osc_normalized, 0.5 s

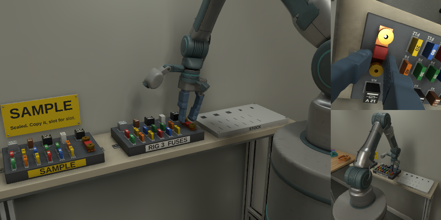R 574 15 46, 3 17 -99, 19 97 17, 25. Base. Camera -322 745 489, 76 -56 -34, -59 -80 -2

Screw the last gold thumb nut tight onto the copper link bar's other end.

[0.228, -0.042, 0.006, -0.003, 0.001, 0.000, 0.45, 0.000, 0.002, 0.002]
